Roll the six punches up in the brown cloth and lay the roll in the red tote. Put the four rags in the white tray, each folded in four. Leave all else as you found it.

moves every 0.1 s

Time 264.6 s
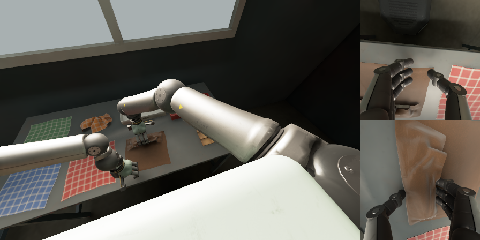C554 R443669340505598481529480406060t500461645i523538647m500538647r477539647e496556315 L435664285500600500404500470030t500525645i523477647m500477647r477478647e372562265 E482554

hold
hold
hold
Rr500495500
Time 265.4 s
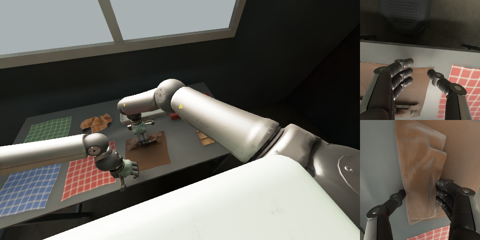C554 R443668340505598481529480406059t500461645i523538647m500538647r477538647e496556316 L435664285500600500404500470030t500525645i523477647m500477647r477478647e372562265 E482554

R502501498502500500500t500497500i500503500m500503500r500503500
R503501496503500501500t500490500i500510500m500510500r500510500
R503501495504500501500t500487500i500512500m500512500r500512500e505500504
R503501495504500501500t500487500i500510500m500510500e505503504
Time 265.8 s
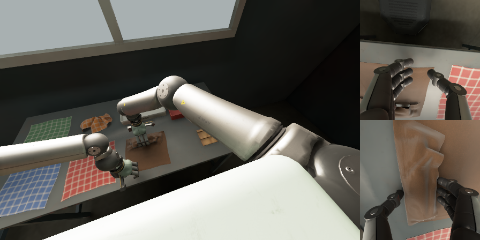C554 R444669339504599485529485406076t500453645i523547647m500547647r477547647e498555317 L435664285500600500404500470030t500525645i523477647m500477647r477478647e372562265 E482554

R503500495503500501500t500488500e505502504
R503500496503500501500t500490499e504502504
R503500496503501501500t500494500
R503500495503501501500t500501500
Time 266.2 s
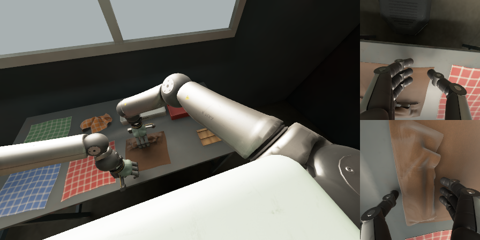C554 R444669338503599490529490405089t500444645i523551647m500551647r477550647e501555319 L435664285500600500404500470030t500525645i523477647m500477647r477478647e372562265 E482554

R503499495503500501500t500503500e505500503
R503499495503499501500e505502503
R503499496503500501500t500502500e505505504
R502499497502500501500
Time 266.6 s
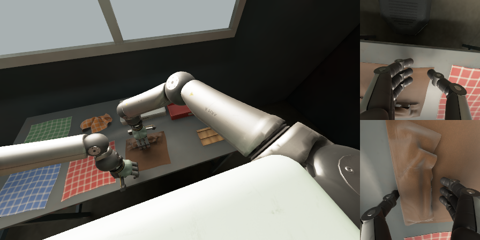C554 R445669336502600495529494404086t500446645i523551647m500551647r477550647e504555322 L435664285500600500404500470030t500525645i523477647m500477647r477478647e372562265 E482554

hold
R501499498t500502500
hold
hold
hold
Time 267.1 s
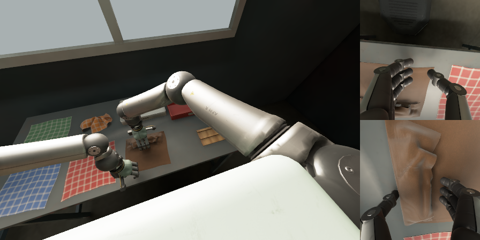C554 R445669336501600495529495405087t500446645i523551647m500551647r477550647e504555322 L435664285500600500404500470030t500525645i523477647m500477647r477478647e372562265 E482554

R502492498t500503500
R502484498501500501500e507496506
R502480498e509499508
R503480498t500501500e509497506
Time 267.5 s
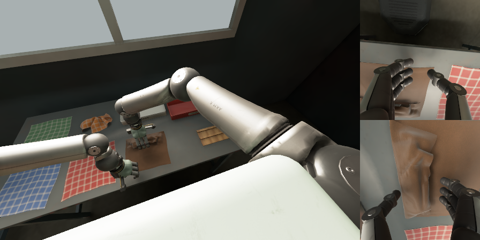C554 R445664336500600496529496404084t500448645i523551647m500551647r477550647e507553324 L435664285500600500404500470030t500525645i523477647m500477647r477478647e372562265 E482554

R503482498501500500500t500499500e504494504
R502484499
R501491498
hold
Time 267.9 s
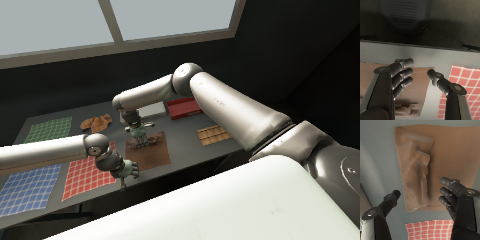C554 R445659335500600497529497404085t500448645i523551647m500551647r477550647e509551326 L435665285500600500404500470030t500525645i523477647m500477647r477478647e372562265 E482554

R501499499
hold
R502499499500501500500t500502500i500499500m500499500r500499500
R505498497500503500500t500505500i500495500m500496500r500496500
R509498494500506500500t500509500i500492500m500492500r500492500
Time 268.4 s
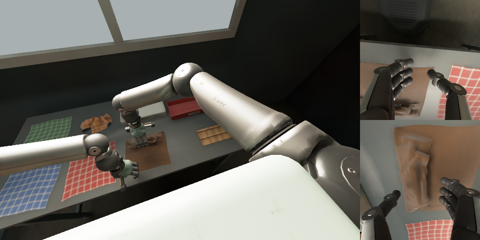C554 R446659335501600497528497404083t500449645i523550647m500550647r477550647e510551326 L435665285500600500404500470030t500525645i523477647m500477647r477478647e372562265 E482554

R514497492501511500500t500511500i500489500m500489500r500490500
R518497490501514500500t500509500i500488500m500489500r500489500
R520496489501516500500i500488500m500489500r500489500
R520496488500517500500t500505500i500488500m500488500r500488500
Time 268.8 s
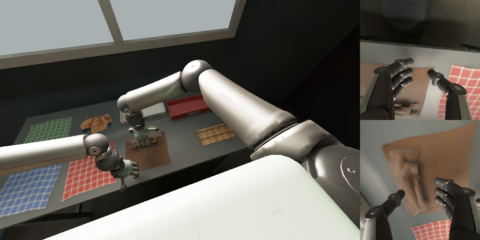C554 R452658331500600498509498400061t500459645i523537647m500538647r477538647e517551330 L435665285500600500404500470030t500525645i523477647m500477647r477478647e372562265 E482554

R520497487500517501500t500507500i500488500m500488500r500488500
R520497487500516500500t500510500i500490500m500488500r500488500
R520496488501516500500t500511500i500495500m500495500r500494500
R520496488501517500500t500512500i500496500m500496500r500496500
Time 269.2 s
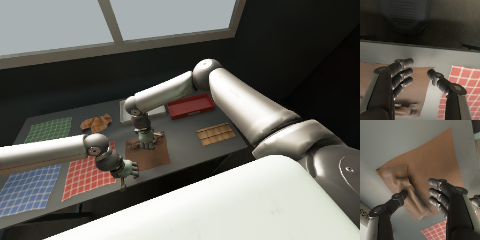C554 R460656326499600499484499401040t500467645i523525647m500525647r477525647e526552334 L435665285500600500404500470030t500525645i523477647m500477647r477478647e372562265 E482554

R520497488500517500500t500503499i500497499m500497499r500497499
R518498488500516500500t500501500i500498500m500498500r500498500
R517500487500516500500t500502500
R515502485500517500500t500503500i500499500m500499500r500499500
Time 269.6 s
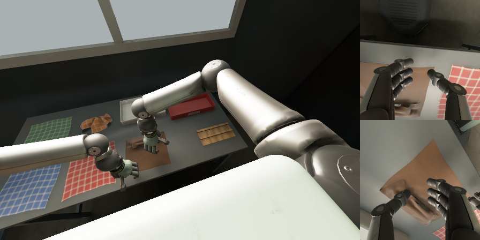C554 R466656321499600500463500407034t500471645i523523646m500523647r477523647e533554336 L435665285500600500404500470030t500525645i523477647m500477647r477478647e372562265 E482554

R512503485500517500500t500508498i500497499m500496499r500496499
R511504485500516500500t500502500i500501500m500500499r500500499e502506500
R510505485500516500500t500501500i500501500m500501500r500501500
R509505486500516500500t500499501
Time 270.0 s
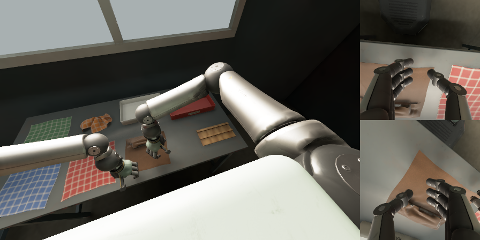C554 R472657315499600500438500421028t500476644i523522646m500522646r477522646e536557336 L435664285500600500404500470030t500525645i523477647m500477647r477478647e372562265 E482554

R510505485499517500500e502503500
R510505486499516500500e499497500
R510505485500516500500
R509505485500516500500
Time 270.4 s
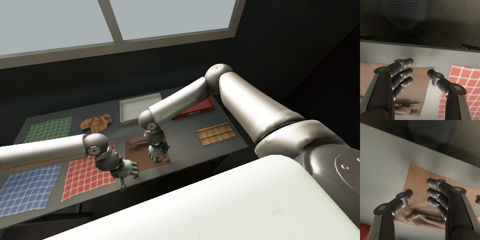C554 R475660308500600500421500439030t500475645i523523646m500523646r477523647e536558336 L435664285500600500404500470030t500525645i523477647m500477647r477478647e372562265 E482554

R510505485500517500500
R510505486500517500500
R509505486500515500500
R509504487500514500500e501506499
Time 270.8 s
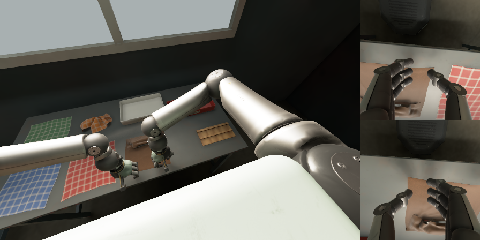C554 R479662302500600500408500460030t500475645i523523646m500523646r477523647e537563336 L435664285500600500404500470030t500525645i523477647m500477647r477478647e372562265 E482554

R507503490500510500500
R505502493500507500500e499496501
hold
R501499499500501500500
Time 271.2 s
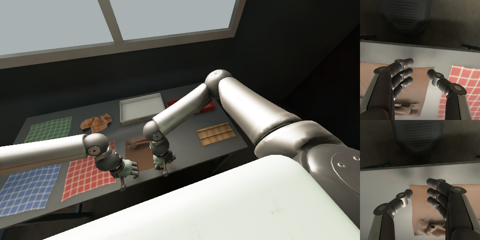C554 R481664300500600500404500471030t500475645i523523646m500523646r477523647e537562336 L435664285500600500404500470030t500525645i523477647m500477647r477478647e372562265 E482554

hold
hold
R499503502 L500503504
R497506505 L499506508
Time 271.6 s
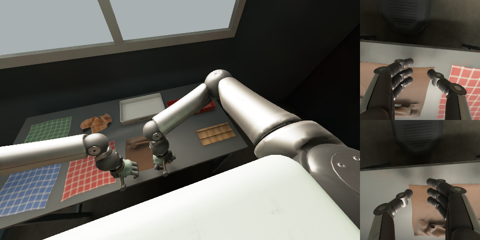C554 R480664300500600500404500471030t500475645i523523646m500523646r477523647e536562336 L435665286500600500405500470030t500525645i523477647m500477647r477478647e372562265 E482554

R496508506500499500500 L498509510
R496509506 L498510509
R498509504 L499510506
R500509501 L500508502
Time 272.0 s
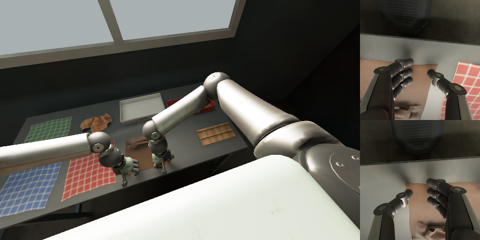C554 R479668302500600500405500470030t500475645i523523646m500523646r477523647e536564335 L434669290500600500404500470030t500525645i523477647m500477647r477478647e373564266 E482554

L501505500
hold
R501499499
hold
hold
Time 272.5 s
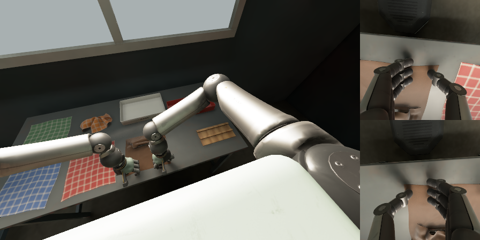C554 R478669303500600500405500470030t500475645i523523646m500523646r477523647e536565335 L434671290500600500404500470030t500525645i523477647m500477647r477478647e373565266 E482554

R501501500 L501501499
R501503500 L501503499
R501504499 L501504499
R501504499
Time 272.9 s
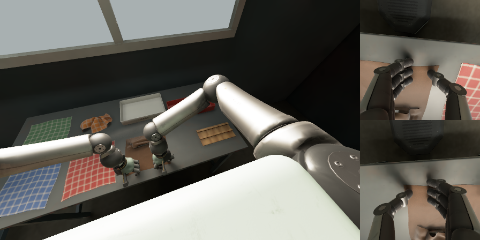C554 R478671303500600500405500470030t500475645i523523646m500523646r477523647e535566335 L434671290500600500405500470030t500525645i523477647m500478646r477478646e373566266 E482554

R501504499 Lr500499500
R501503500
L500502499
R501502500 Lt500500501m500499501
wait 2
R501502499t500503500i500497500m500497500r500497500 L501502499t500497500i500503500m500503500r500503500
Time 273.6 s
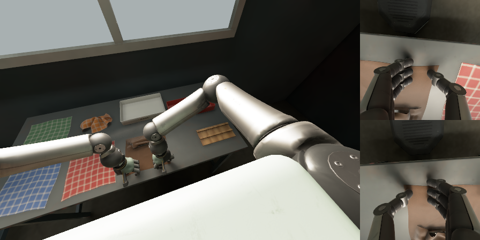C554 R478671303500600500405500470030t500475645i523523646m500523646r477523647e535566335 L433671290500600500405500470030t500524645i523477647m500477646r477477646e373566266 E482554

R500502499t500504500i500496500m500496500r500495500 L503502500t500495500i500505500m500505500r500504500
R498502499i500496500 L504501500r500505500
R498501498t500504500i500496500m500496500r500495500 L503501500t500495500i500505500m500505500r500505500
R498501498t500504500i500496500m500496500r500495500 L503502500t500495500i500505500m500505500r500505500
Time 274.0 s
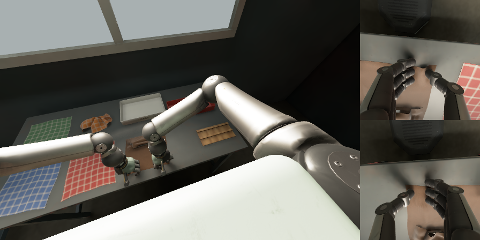C554 R477671302500600500405500470021t500479644i523518646m500519646r477517647e534566334 L435671291500600500404500470020t500519645i523483647m500482646r477482646e374566267 E482554

R498502498i500496500m500496500r500495500 L504502500i500505500r500505500
R498502498t500504500i500496500m500496500r500495500 L504501500t500496500i500505500m500504500r500505500
R499502498i500496500m500497500r500495500 L503501500t500496500i500505500m500504500r500505500
R498501498t500503501i500496500m500497501r500495500 L503502500t500496500i500505500m500504500r500505500
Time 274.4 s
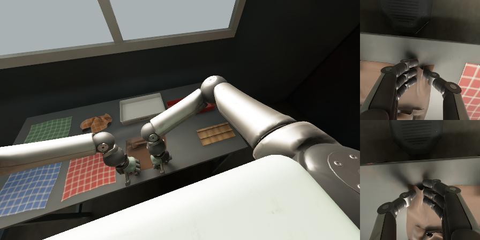C554 R476671302500600500405500470014t500483644i523514646m500514646r477513646e533567334 L436671291500600500404500470011t500515644i523488647m500486646r477487647e375566268 E482554

R498502498t500503501i500496500m500497501r500495500 L504502500t500496500i500505500m500504500r500505500
Rt500503501i500496500m500496501r500495500 Lt500496501i500505500m500504501r500505500
Rt500504500i500495500m500496500r500495500 Li500505500m500504501r500505500
R501502499t500504500i500495500m500495500r500495500 Lt500497501i500505500m500504501r500505500
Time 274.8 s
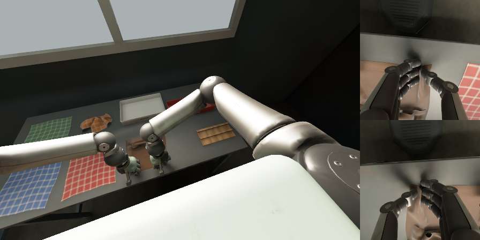C554 R475671302500600500405500470005t500487645i523509646m500510646r477507647e533567334 L437671291500600500404500470002t500511645i523494647m500491647r477493647e375567269 E482554

Rt500504500i500495500m500495500r500495500 Lt500496500i500505500m500505500r500505500
Rt500504501i500495500m500495500r500495500 Lt500495500i500505500m500503500r500505500
Rt500504501i500495500m500495500r500495500 Lt500494500m500501500r500505500
Rt500505500i500495500m500499500 Lt500490495i500505497m500507497r500506497
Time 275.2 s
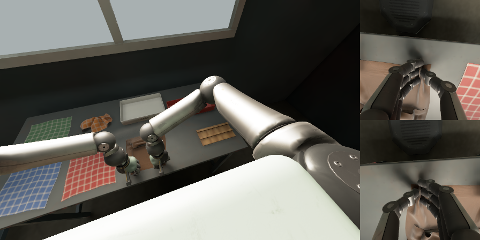C554 R475670302499600500405500470000t500490646i523504647m500508648r477504648e533567334 L437671291500600500404500470000t500509646i523499647m500491648r477496648e375566269 E482554

Rt500502499i500499500m500498499r500497499 Lt500480489i500509495m500514494r500511494
Rt500512495i500495498m500492497r500491496 Lt500473484i500513493m500519492r500516492
Rt500521489i500491495m500486494r500486493 Lt500474484r500514493
Rt500526484i500487493m500482492r500483491 L500502498i500506497
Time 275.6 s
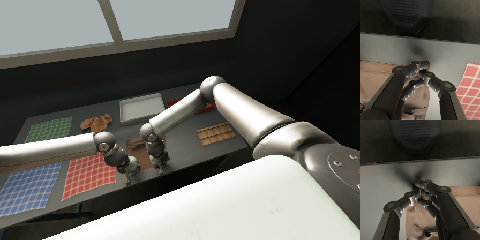C554 R475670302500600500405500470000t500492645i523497644m500509647r477497645e533567334 L437671291500600500404500471000t500507645i523511640m500490647r477506643e375566269 E482554

Ri500490495r500488494
R502503499 Lr500505497
Rt500524485i500499499
Rr500493496
R502500500i500501500 L500499499
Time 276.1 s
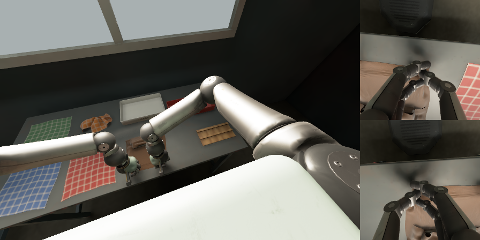C554 R475670302499600500405499470000t500493644i523490640m500510647r477494644e533567334 L437671291500600500404500471000t500507645i523512640m500490647r477506643e375566269 E482554

R502491502 L499490501
R501482505t500523486 L498481504
R499476508499500500500 L497476508t500479486
R498476512 L497476511499500500500
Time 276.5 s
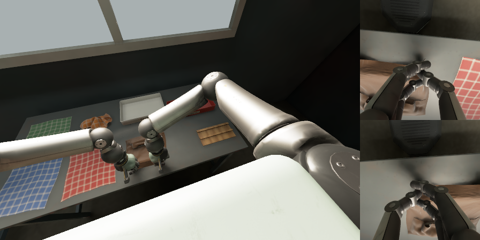C554 R475664304499600499405499470000t500496643i523490640m500512648r477494644e534563335 L436664293500600500404500471000t500503643i523512640m500488649r477505643e374563269 E482554

R497477514499500499500e502480504 L497477513e501483506
R497478516e499474504 L496478516499500500500t500480487e503477509
R495480518499500499500e499473503 L496479518498500500500e504475511
R495482519498500499500e501480502 L496481520e504480509
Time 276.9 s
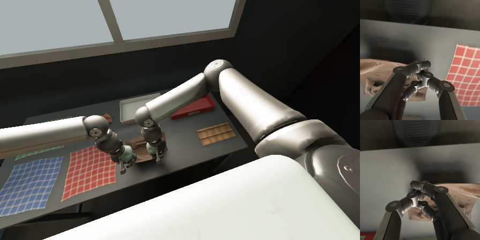C554 R473655311501600498405500470000t500499642i523490640m500513649r477488640e534553337 L434655300501600498404500471000t500502643i523512640m500487649r477510640e375553272 E482554

R495483521t500517489e502485501 L496483521498500500500
R495484522499500500500e503488502 L495484522
R495488522498500500500e501491501 L495487522499500499500e505487508
R495490524498500499500 L495490523498500499500e508486511
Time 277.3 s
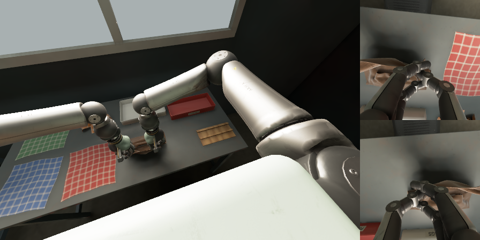C554 R470648320501600495405500470000t500499642i523490640m500514649r477488640e535547337 L432649309501600495404500471000t500502643i523512640m500487649r477511640e377547274 E482554

R494491526498500499500 L494490526e510486512
R494496525 L494496525498500500500
R494499526498500500500 L494499525498500499500
R495501525498500500500 L494501525498500499500
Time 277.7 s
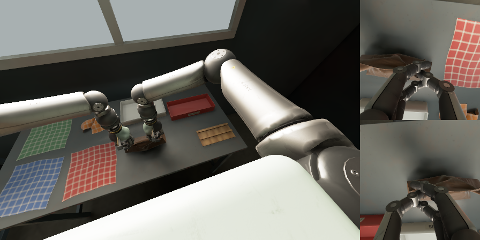C554 R468648332502600492405500470000t500499642i523490640m500514649r477488640e533546336 L429649321503600492404500471000t500502643i523512640m500487649r477511640e381545279 E482554

R495502523498500499500 L495502523498500500500
R496504519 L496503520
R497506515 L497505516499500500500
R497507513500500500500 L497506513
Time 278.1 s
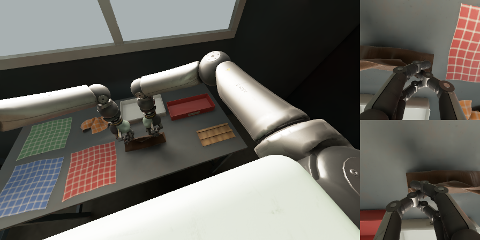C554 R466649340503599490405500470000t500499642i523490640m500514649r477488640e529547335 L427650329503599490404500471000t500502643i523512640m500487649r477511640e386546283 E482554

R498507512499500500500 L498507512
R498508512 L497508512500500500500
R498509512499500500500 L497509511499500500500
R498509512 L497509512499500500500
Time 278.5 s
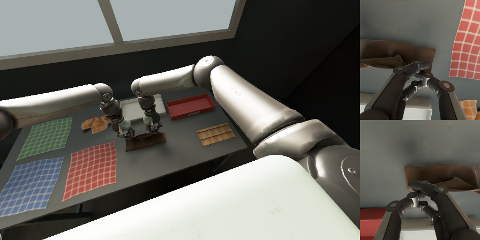C554 R464654346503599488405500470000t500499642i523490640m500514649r477488640e525550334 L425654335503599488404500470000t500502643i523512640m500487649r477511640e390549287 E482554

R498509511 L498508512
R498509510500500500500 L498508510500500500500
R498508508 L499508508
R499507507 L499508507500500500500
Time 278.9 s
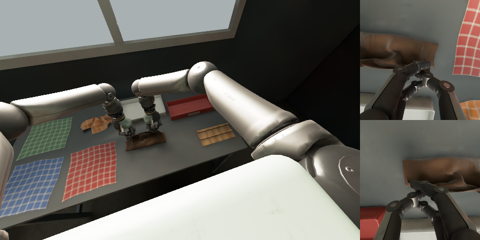C554 R463658351504599487405500470000t500499642i523490640m500514649r477488640e521553331 L424658340504599487404500470000t500502643i523512640m500487649r477511640e395552290 E482554

R499508507500500500500 L499508507
R500508506 L499508506
R499508506 L499508506
R499508506 L499508506
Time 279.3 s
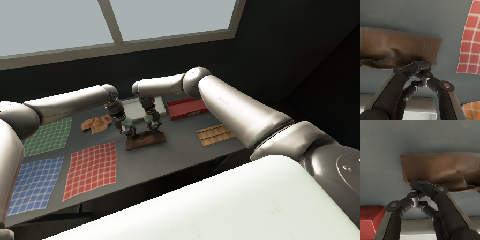C554 R462662354504599487405500470000t500499642i523490640m500514649r477488640e517556329 L424662343504599487404500471000t500502643i523512640m500487649r477511640e398554292 E482554

R500509505 L499507506
R500509505e488514492 L499508505
R500508505e488514491 L499508505
R500506503e488511491 L499507504
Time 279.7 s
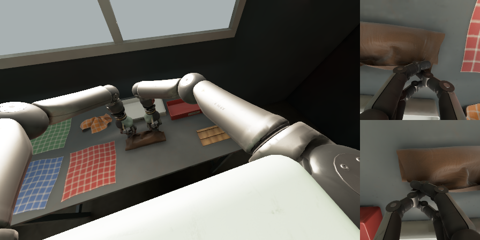C554 R461665357504599487405499470000t500499642i523490640m500514649r477488640e513560326 L423665346504599487404500470000t500502643i523512640m500487649r477511640e402556293 E482554

R501502501e491506494
R502500499e494505496
Re495504498
hold
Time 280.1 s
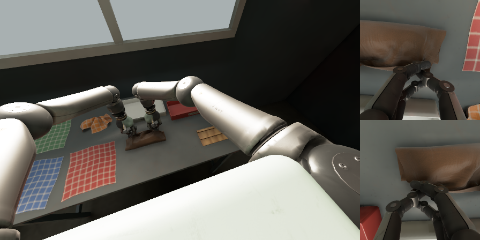C554 R461665358504599487405500470000t500499642i523490640m500514649r477488640e511561325 L423666347504599487404500470000t500502643i523512640m500487649r477511640e403557294 E482554

L501499499
hold
R501500500 L500500500
R501501501 L500502502
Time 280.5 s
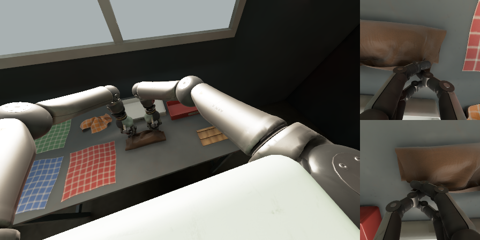C554 R461666358504599487405500470000t500499642i523490640m500514649r477488640e511561325 L422666347504599487404500470000t500502643i523512640m500487649r477511640e403557294 E482554

R501502502501500500500 L499503503501500500500
R502503503 L499502503
R501503503502500500500 L499502503501500501500
R501502502 L500502503
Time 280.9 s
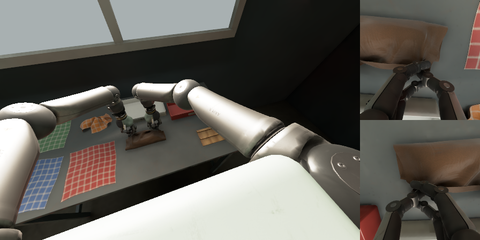C554 R460667360504599488405500470000t500499642i523490640m500514649r477488640e509563323 L422667349504599488404500470000t500502642i523512640m500487649r477511640e404558294 E482554

R502502502501500501500 L499502502502500501500
R502502502501500501500 L499503502
R502501502 L499502501
hold
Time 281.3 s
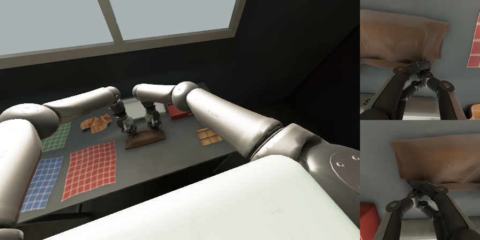C554 R460668362503599489405500470000t500499642i523490640m500514649r477488640e508564322 L421669350503599490404500471000t500502642i523512640m500487649r477511640e405559295 E482554

hold
hold
hold
hold
R503498496 L501498499
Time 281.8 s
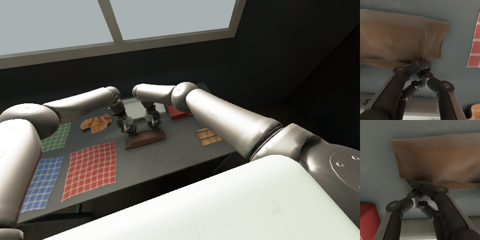C554 R460668362503599490405500470000t500499642i523490640m500514649r477488640e508564322 L421669350503599490404500470000t500502642i523512640m500487649r477511640e405559295 E482554

hold
hold
hold
Rt500515490i500501501m500478491r500502501 Lt500483489i500498501m500521491r500498501
Rt500502496i500512504m500489494r500513504 Lt500496495i500487504m500511494r500487504
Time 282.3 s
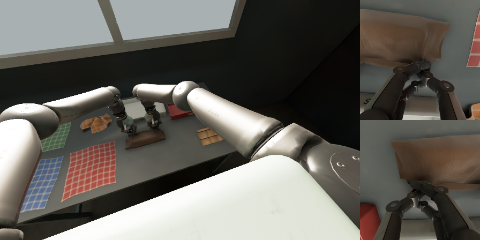C554 R460668361503599490405500470000t500499642i523491640m500514649r477489640e509564323 L421668350503599490404500470000t500502642i523511640m500487649r477510640e405559295 E482554

Rt500484502i500524506m500503497r500522506 Lt500514501i500477505m500496497r500473506
Rt500476503i500527505m500510497r500527505 Lt500523503i500474505m500490498r500469506
Rt500474504m500512498r500527503 Lt500525503i500474503m500488498
Rt500483503i500515502m500510500r500518502 Lt500517502i500482502m500490500r500486501
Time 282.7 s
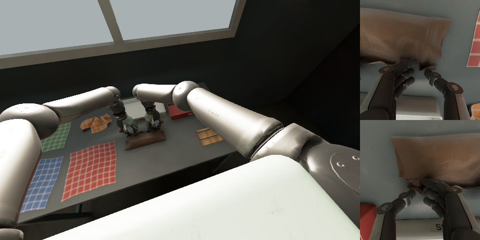C554 R460668361503599490405500470025t500479644i523517646m500522646r477517646e508564323 L421668350503599490404500470025t500521644i523483646m500478646r477480647e405559294 E482554

Rt500492501i500509501m500504500 Lt500508501m500496500
Rt500498500
hold
Rr500501500
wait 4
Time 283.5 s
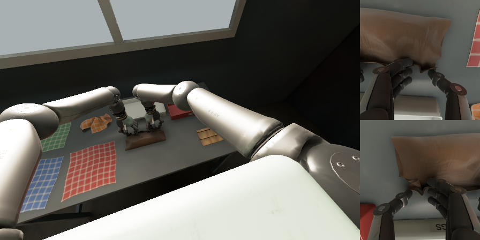C554 R460668361503599490405500470032t500474645i523524647m500524646r477524647e509564323 L421669350503599490404500470033t500526645i523476646m500476646r477476646e405559294 E482554

R503498503503500501500 L497498503503500501500
R503497509505500502500 L494496507505500502500
R503495511506500502500 L494494508506500502500
R502494509506500502500 L495493508506500501500
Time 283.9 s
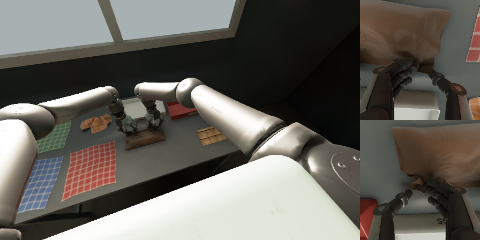C554 R461668365501600496405500470032t500474645i523524647m500524646r477524647e512562325 L419668353501600496404500471033t500526645i523476646m500476646r477476646e403558293 E482554

R501490506504500502500 L496490505504500501500
R502487504502500501500 L498488503502500501500
R501485501 L500486501
R502486500 L500486499
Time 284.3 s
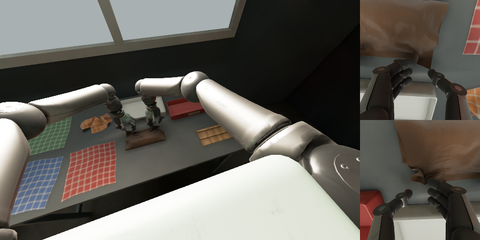C554 R460663368500600500405500470032t500474645i523524647m500524646r477524647e516558328 L417663356500600500404500471033t500526645i523476646m500476646r477476646e400555292 E482554

R502486499 L500485499
R501485499 L501485499
R501486498 L501486499
R502487499 L501487499
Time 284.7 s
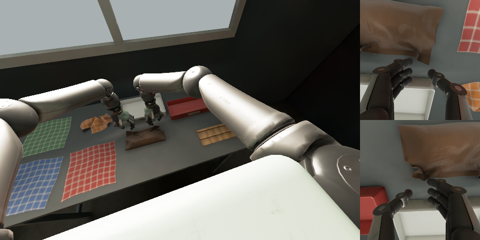C554 R460657368500600500405500470032t500474645i523524647m500524646r477524647e517555330 L417657356500600500404500470033t500526645i523476646m500476646r477476646e398552292 E482554

R502492499
L501497499
hold
hold
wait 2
